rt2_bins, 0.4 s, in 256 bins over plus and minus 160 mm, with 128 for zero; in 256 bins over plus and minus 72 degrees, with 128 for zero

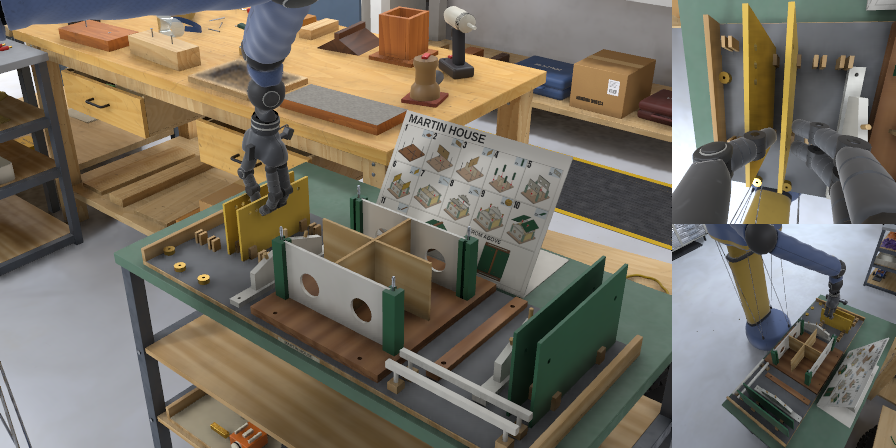R 783 -66 136, -1 15 -99, 8 -99 -15, 18, tips 0 -21 177, 15 19 179, -15 20 179. Base. Camera -175 -1377 968, 58 65 -49, 73 -68 -3

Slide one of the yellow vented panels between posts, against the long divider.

0 128 128 128 128 128 128 248 128 135 128 128 122 128 128 122 128 128 128 128
